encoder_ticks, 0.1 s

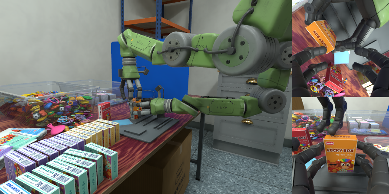R joints -34 -19 15 97 99 37 -27, 556 -34 61, 99 5 -14, 5 -100 2, 58, tips 18 -37 146, 18 38 147, -18 37 147, -18 -37 147. L joints -21 16 65 25 55 -142 44, 553 17 99, -6 3 -100, -84 54 7, 52, tips 18 34 133, 18 -34 133, -18 -34 134, -18 34 133. Torso joints 566. Base. Camera 98 622 269, 52 -83 -20, -85 -53 1
1664,1826,2216,3147,3170,2475,1739,58,18,-37,146,18,38,147,-18,37,147,-18,-37,147,1806,2233,2788,2332,2674,428,2548,52,18,34,133,18,-34,133,-18,-34,134,-18,34,133,566,0,0,2048

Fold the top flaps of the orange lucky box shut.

1664,1826,2216,3147,3170,2475,1739,44,18,-34,146,18,32,146,-18,32,147,-18,-32,146,1807,2234,2786,2332,2673,429,2546,52,18,34,133,18,-34,133,-18,-34,134,-18,34,133,566,0,0,2048
